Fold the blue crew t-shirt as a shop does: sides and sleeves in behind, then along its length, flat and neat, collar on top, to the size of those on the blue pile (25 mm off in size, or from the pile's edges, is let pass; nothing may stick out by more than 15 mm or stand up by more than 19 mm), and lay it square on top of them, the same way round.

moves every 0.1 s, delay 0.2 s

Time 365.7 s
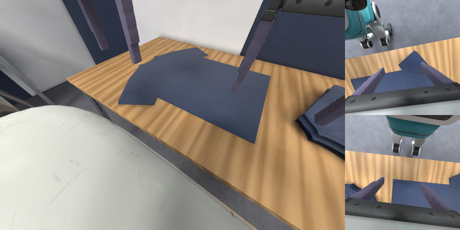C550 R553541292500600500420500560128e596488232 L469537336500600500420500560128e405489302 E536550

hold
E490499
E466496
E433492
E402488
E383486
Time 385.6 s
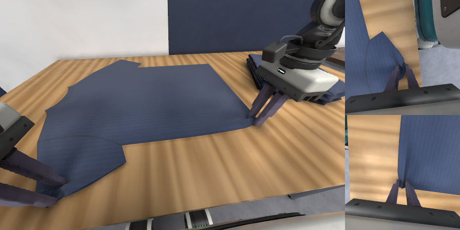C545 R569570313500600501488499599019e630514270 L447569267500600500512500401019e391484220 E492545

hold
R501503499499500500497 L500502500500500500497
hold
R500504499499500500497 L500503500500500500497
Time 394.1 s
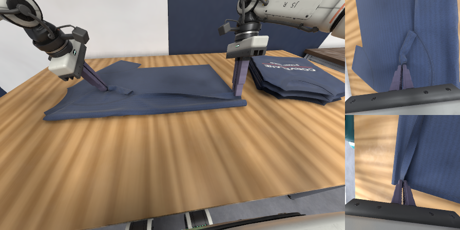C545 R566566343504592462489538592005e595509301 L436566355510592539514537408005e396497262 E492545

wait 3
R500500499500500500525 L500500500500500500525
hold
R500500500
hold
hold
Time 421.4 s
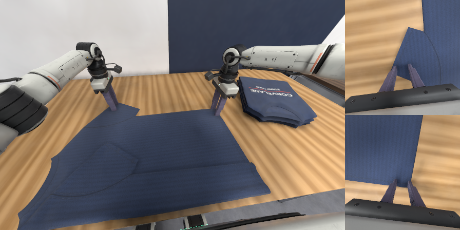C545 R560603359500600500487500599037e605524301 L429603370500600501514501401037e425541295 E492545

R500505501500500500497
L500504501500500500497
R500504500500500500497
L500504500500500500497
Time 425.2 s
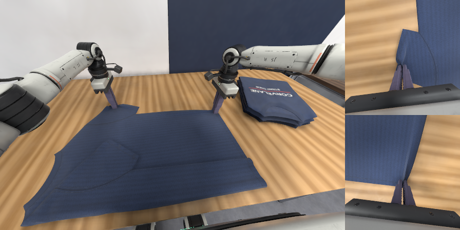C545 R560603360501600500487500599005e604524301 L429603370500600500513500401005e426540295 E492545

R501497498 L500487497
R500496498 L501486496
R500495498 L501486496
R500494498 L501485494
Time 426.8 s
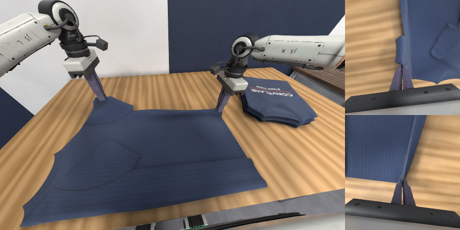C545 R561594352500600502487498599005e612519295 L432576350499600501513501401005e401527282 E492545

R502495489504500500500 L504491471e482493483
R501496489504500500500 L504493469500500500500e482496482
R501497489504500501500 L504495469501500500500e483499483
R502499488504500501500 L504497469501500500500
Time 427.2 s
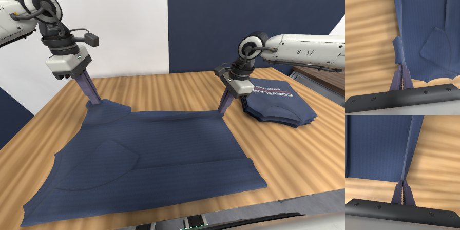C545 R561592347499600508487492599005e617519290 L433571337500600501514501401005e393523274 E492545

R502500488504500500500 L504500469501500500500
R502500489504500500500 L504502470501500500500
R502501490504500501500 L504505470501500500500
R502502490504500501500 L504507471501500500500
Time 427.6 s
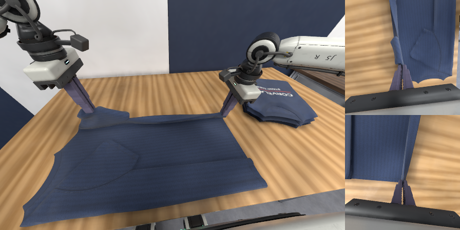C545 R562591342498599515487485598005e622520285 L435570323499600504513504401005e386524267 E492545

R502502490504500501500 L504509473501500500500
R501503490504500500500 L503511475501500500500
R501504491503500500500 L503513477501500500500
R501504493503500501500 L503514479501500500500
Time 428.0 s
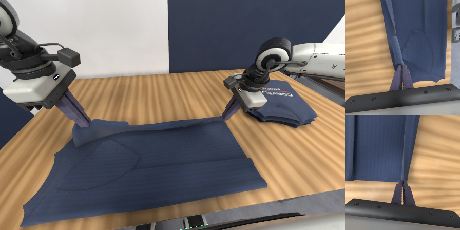C545 R563592338497598521487479597005e627522280 L437573311499600507514507401005e380526260 E492545

R501504493504500501500 L503515480501500500500
R501505493504500500500 L502516482501500500500
R501505494503500500500 L502516485501500500500
R500505496503500501500 L502517487501500500500
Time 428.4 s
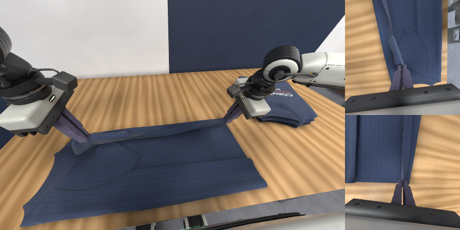C545 R563594334496596527487473595005e630524276 L438580301499600509513509401005e377529254 E492545

R500505496503500501500 L502516489501500500500e496503492
R501505496503500500500 L501516490501500500500
R501505497503500500500 L501515492501500500500
R500505498 L500515494501500500500
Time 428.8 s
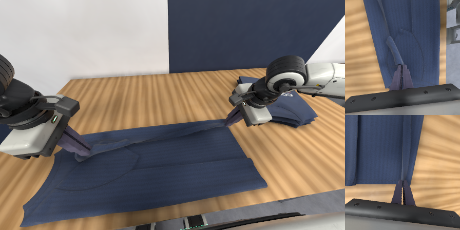C545 R563596332496595531487468594005e632526274 L439587296499599511514511402005e375531251 E492545

R500505498502500501500 L500514495
R500505498 L500513496501500500500
R501504499502500500500 L501512496
R501503500502500500500 L501510498501500500500
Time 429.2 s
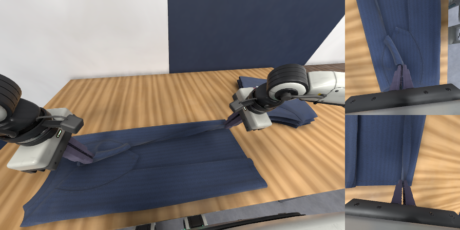C545 R563598331495594535487465593005e633528272 L439594293499599512513512402005e374534249 E492545

R500503499502500500500 L500509499
L500505499
hold
hold
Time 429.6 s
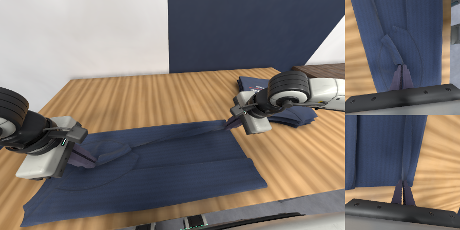C545 R564600331495593537487463592005e633529271 L439598292498599514513514402005e373536248 E492545

hold
R500500500500500500525 L500500500498500500540
L500500500495500500540
L500500501494500499540
L500499500494500499540
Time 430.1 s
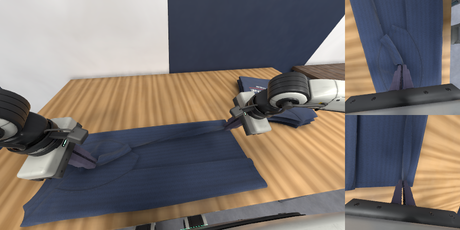C545 R564600331495593537487463592005e633529271 L439598292499599511513511402006e374536250 E492545

L500499500494500500524
L500500500495500500500
L500500500497500499500
hold
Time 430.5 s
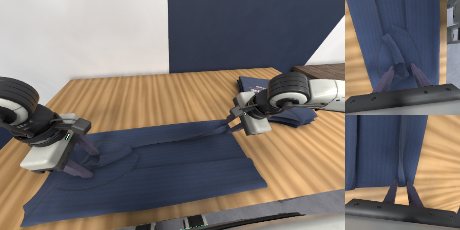C545 R564600331495593537487463592030e633529271 L439598292499600502514502401061e375536252 E492545

hold
hold
hold
R500500498499500500500e498496501 L501501498497500500500
R500500496498500500500 L501501495495500500500
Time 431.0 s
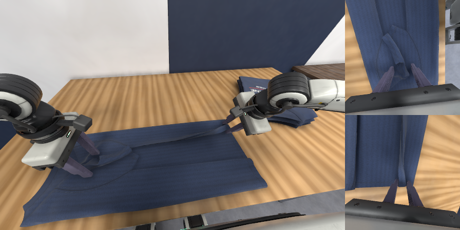C545 R564600331495593537487463592030e633529271 L439598292500600500514500401061e375536252 E492545

R501500496497500500500 L501501494494500500500
R501500494496500499500 L501501493493500499500
R500500494496500499500 L502501492492500499500
R500500494497500499500 L502500490492500499500
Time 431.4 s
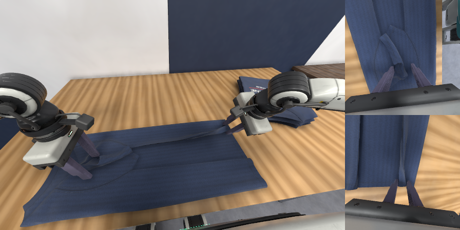C545 R564600329495594534487466593030e633527272 L439598290500600493514493401061e376536254 E492545

R501500493496500500500 L503499489492500499500
R501500492496500500500 L503499488493500499500
R501500491496500499500 L504499486493500499500e501498502
R501500490495500499500 L505498484493500499500e501498502
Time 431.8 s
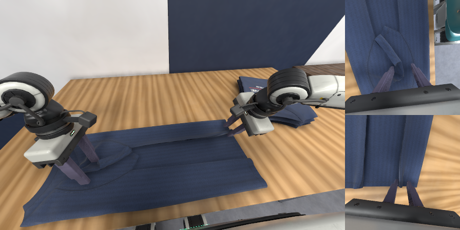C545 R564600326496596528487472595030e633527272 L441598285502598480513480403061e377536256 E492545

R501500490495500499500 L505498483493500499500e502498502
R501500489495500499500 L505498481493500499500e500500500
R501499488495500499500 L504497480494500499500
R501500488495500500500 L503498479495500499500
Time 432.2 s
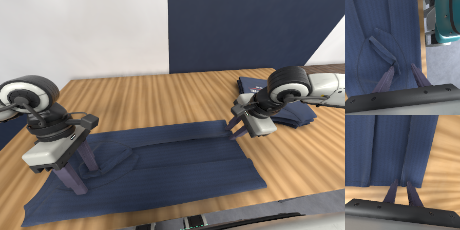C545 R564599322497598521487478597030e632526272 L442597278503595470513470406061e377535257 E492545

R501501489494500500500 L504500477496500500500
R501500491495500499500 L504499476497500500500
R500500492495500499500 L504499477497500499500
R500500493495500499500 L503499480497500499500
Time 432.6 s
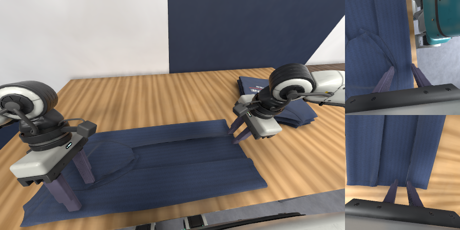C545 R565599317498599513487486598030e632526272 L444597268504593464513464408061e376536255 E492545

R501497496496500499500 L503498486497500500500
R500494497497500500500 L503496491
R500491497497500500500 L502492495
R500489497497500499500 L501488496
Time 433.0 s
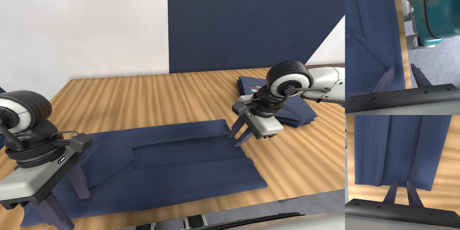C545 R565598314499600507487493599030e631525274 L446596260504592460513460409061e376537253 E492545

R500487498497500499500 L501485497
R500486499497500500500 L502483498
R501487499498500500500e498492500 L502482499
R501489500498500500500 L501484499
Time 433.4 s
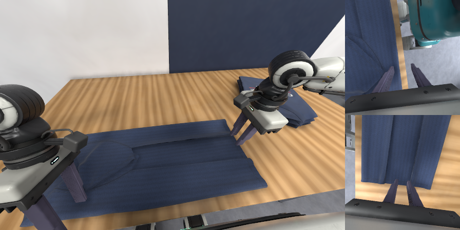C545 R565593313500600502486498599030e631523275 L446590259504592460513460409061e376534253 E492545

R500494500 L500491500
R500498500
hold
hold
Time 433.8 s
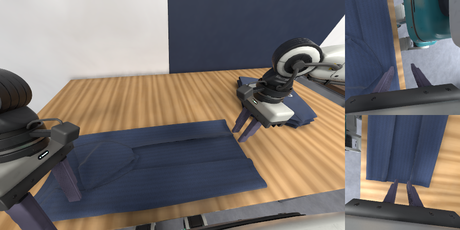C545 R565590313500600500486500599030e630522275 L447585259504592460513460409061e376532254 E492545

B500500499
B498500492
B496500478
B494500462
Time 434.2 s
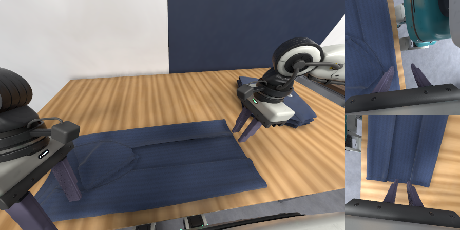C545 R565590313500600500486500599030e630521274 L447585259504591460513460409061e376532254 E492545

L501500500 B492500449
R501500499 B491501440
R501500499 B490501434
B489501431
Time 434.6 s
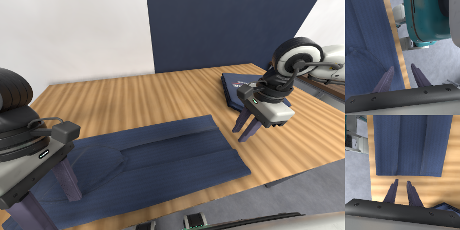C545 R565590313500600500487500599030e630522274 L447585259504591460513460409061e376532254 E492545

B489500433
B491500438
B492501447
B494501459
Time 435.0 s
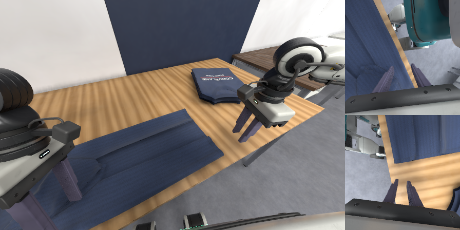C545 R565590313499600500487500599030e630522274 L447585259504591460513460409061e376532254 E492545

B496500474
R499500501 B498500489
L500500500
hold
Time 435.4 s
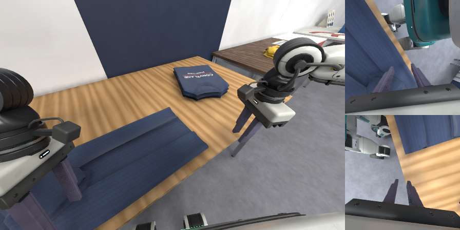C545 R565590313499600500486500599030e630522274 L447585259504591460513460409061e376532254 E492545

hold
hold
hold
R495500500500502500516 L502500508501497501497
R490500500500504500500 L505500516501494502500
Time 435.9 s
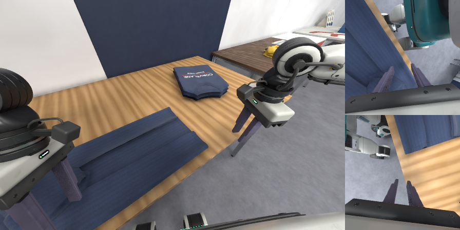C545 R565590313500600500487500599030e630522274 L447585259504592460513460409061e376532254 E492545

R488500500500505500500 L507500519501492502500
R488500500500505500500 L508500520502491502500
R486499500500505500500 L508500522503490502500
R485499500500506500500 L508500524502490502497
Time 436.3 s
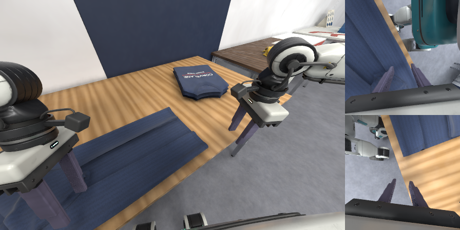C545 R561590313500600500493500600046e627519278 L449585265506592462522461410057e379532259 E492545

R485500500500507500500 L509500526502489502500
R485500500500507501500 L510501527503489503497
R484499500500507501500 L510500527503488503500
R483499500500508500500 L511500528503487503497
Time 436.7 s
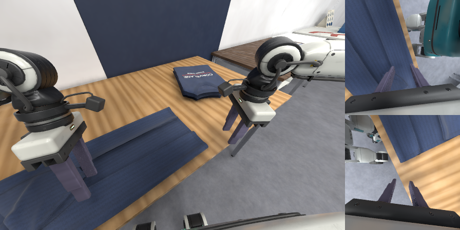C545 R555590313500600500502500600046e623517283 L453585276508594466538465414051e383531265 E492545

R483500500500508500500 L512500529503486503500e511493513
R483500500500508500500e486491509 L512500530503486503500e511492514
R484500500500509500500e486490509 L512500530504486503500e513493513
R484500500500509500500 L513500530504485503500
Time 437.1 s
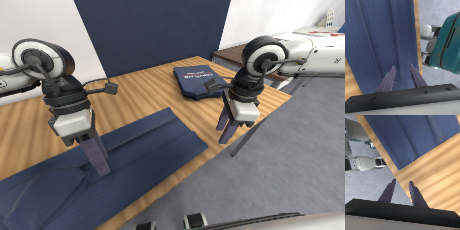C545 R547589313500600500514500599046e616513288 L458585289510595471557471423049e388528271 E492545

R484500500500509501500 L514500530504485503500
R484500500500510501500 L514500530504485504497
R485499500500510500500 L514500530503484504500
R486500500500510500500 L514500530503483504500
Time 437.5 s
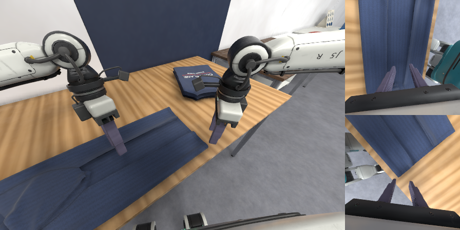C545 R540589313500600500529500596046e610511292 L464585302511597479574478437049e395526277 E492545

R487500500500510500500 L515501529504483504500
R488500500500510500500 L516500528505484504500
R489500500500509500500 L515500527504484503500
R490500500500509500500 L515500526504484503500
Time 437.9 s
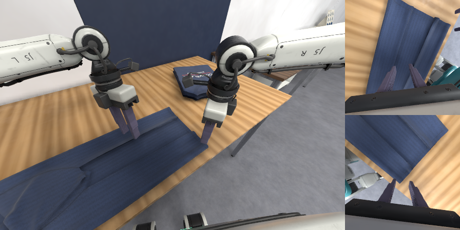C545 R534589313500600500543500590046e605509295 L471585315509599486589486457046e404524284 E492545

R492500500500510500500 L516500525504484504500
R493500500500510501500 L516500524504484504500
R495500500500510501500 L516500523504484504500
R496500500500510500500 L516500522504484504500
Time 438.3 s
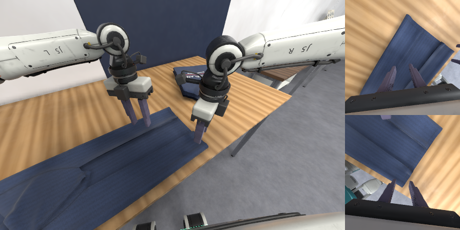C545 R530589313500600500556500583046e601508297 L478585327506600493598493480046e414521289 E492545

R497500500500509500500e495493499 L516500520503484503500
R498500500500508500500 L515501519503485503500
R499500500500508500500 L515502518502486502500
R500502500500507500500 L515503517501486501500
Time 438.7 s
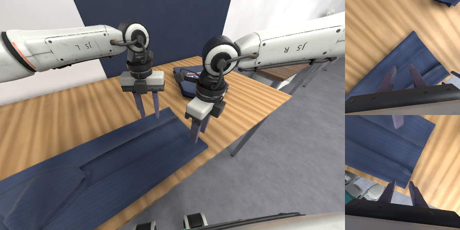C545 R528589313500600500568500573046e599505297 L485585336501600498600499505046e426520292 E492545

R500504500500505500500 L514506515501487500500
R500506500500505500500 L513509514501488500500
R500507500500505500500 L512511513501488500500
R500508500500505500500 L512511512501488500500
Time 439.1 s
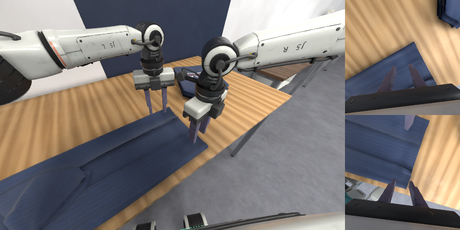C545 R528590313500600500575500566046e599506297 L492587343500600499597500525046e436522295 E492545

R500508500500505500500 L512511511500489500500
R500507500500504500500 L511511510500490500500
R500507500500503500500 L510511509501491500500
R500507500500504500500 L509510508501491500500
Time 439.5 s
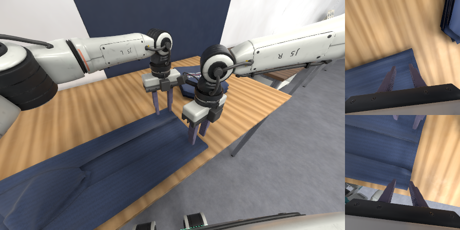C545 R528594313500600500580500560046e598507298 L497592349500600499591501542046e445525296 E492545

R500506500500504500500 L508508508500492499500
R500505500501503500500 L507507506500494499500
L504504503501496500500
L501501501
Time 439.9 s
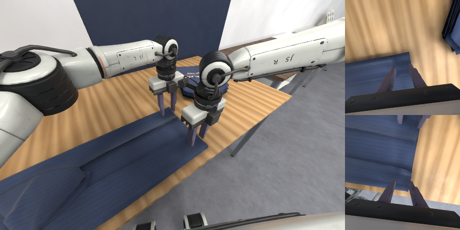C545 R528597313500600500583500556046e598507299 L501596352500600499585500553046e451528296 E492545

hold
R500500500
hold
hold
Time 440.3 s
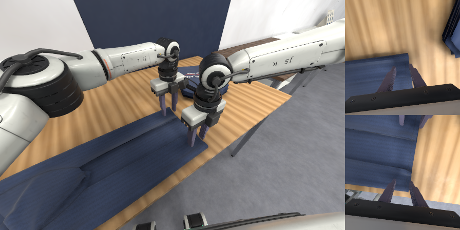C545 R528597313500600500583500555046e598507299 L501597353500600500583500555046e451528296 E492545

R500502500 L500502500
R499506500 L499506500
R499510500 L499510500
R499510500 L499511500
R499510500 L499510500
R499510500 L499510500
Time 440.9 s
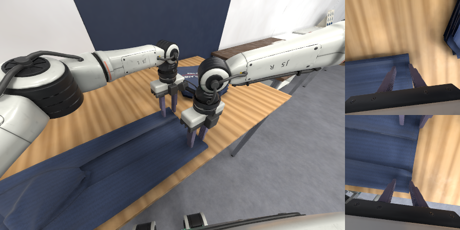C545 R527600313500600500583500555046e597509300 L501600353500600500583500555046e451530297 E492545

R499510500 L499510500
R499510500 L499509500
hold
R499507500 L498507500
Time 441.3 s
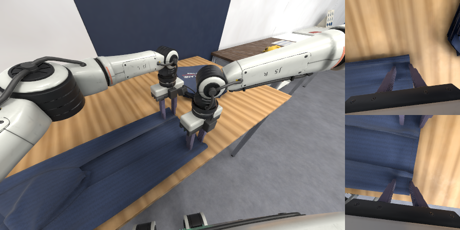C545 R527603314500600501583499555046e596510301 L501603353500600501583499555046e450531297 E492545

R499505500 L499506500
R499504500 L499505500
R499503500 L499504500
hold
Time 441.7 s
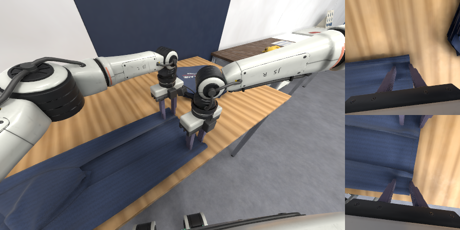C545 R527603313501600501583499555046e596510301 L501603353500600501583499555046e450531297 E492545

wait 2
R499503500499500501497 L498504500499500501497
hold
L499504500
hold
R500503500500500500497 L499503500500500500497
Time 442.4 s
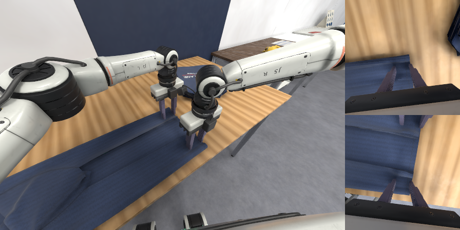C545 R527603313500600500583500555046e596510301 L501603353500600500583500555043e451531297 E492545

hold
R500503500499500500497 L500504500499500500497
L500504500
R500504500500500500497 L500504500500500500497
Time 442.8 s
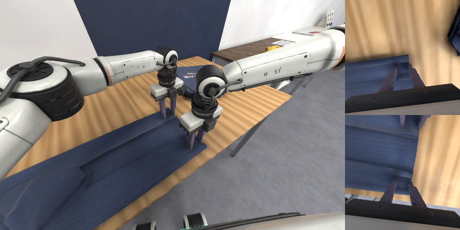C545 R527603313500600501583499555038e596510301 L501603353500600500583500555038e450531297 E492545

hold
R500503500499500500497 L500503500500500501497
L500504500
R500503500499500500497 L500504500499500500497
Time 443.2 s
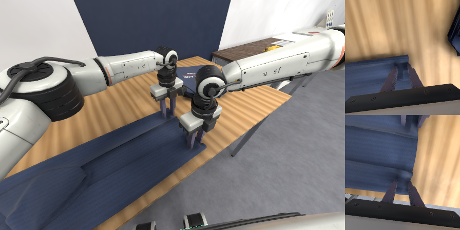C545 R527603314500600501584499555033e596510301 L501603353500600500583499556033e450531297 E492545

hold
R500504500500500500497 L500504500500500500497
hold
R501503500500500501497 L500504500499500500497
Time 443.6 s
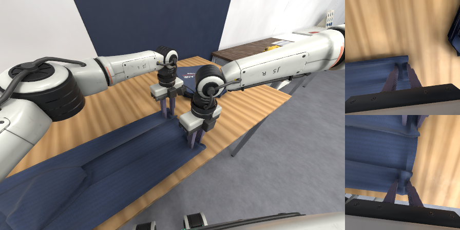C545 R527603313501600500584500555028e596510301 L501603353500600500583500556028e450531297 E492545

hold
R501503500499500500497 L500504500500500501497
R500503499
R500503499499499500497 L500504500500500500497
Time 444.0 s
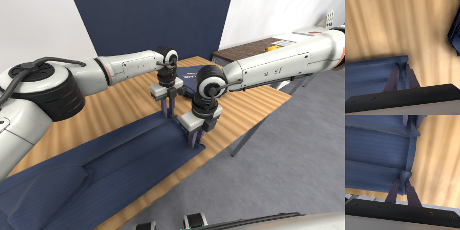C545 R527603314500600501584500555023e597510301 L501603353500600500583500556023e450531297 E492545

hold
R501504500500500500497 L500504499499501500497
hold
R500503500499500500497 L500504500499500501497
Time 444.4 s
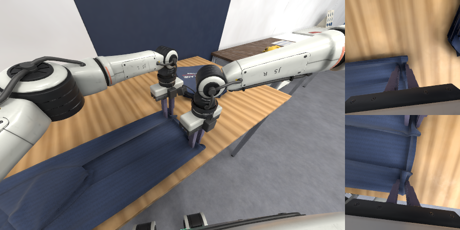C545 R527603313500600500583500556019e597510301 L501603353500600501583499556019e450531297 E492545

hold
R500504500500500500497 L500504499500500500497
hold
R500503499499500500497 L500504500500500500497
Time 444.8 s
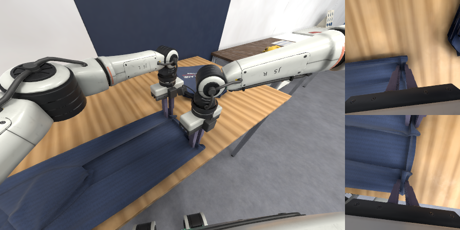C545 R527603314500600500583500555015e596510301 L501603353500600500583500555016e450531297 E492545

L500504500
R501503500
R501503500500500500497
hold
